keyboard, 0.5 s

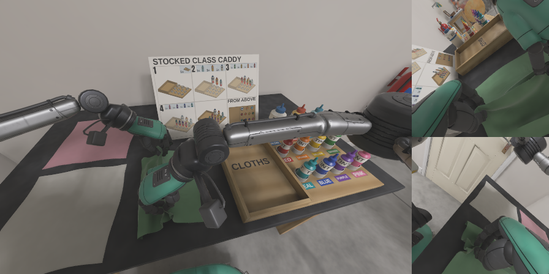R -88 356 122, -1 100 0, -98 0 -22, 0, tips 16 43 122, 21 57 125, 4 54 124, -12 52 121, -28 54 109. L -139 356 291, 1 100 1, -96 1 -27, 0, tips 16 -43 123, 21 -57 125, 4 -56 125, -12 -52 122, -27 -54 109. Base. Head -9 31. Camera 399, 2 69 72, 100 -3 0

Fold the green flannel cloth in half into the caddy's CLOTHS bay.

R> d1 r18 L> d3 r20 w1 ring 0 2 0
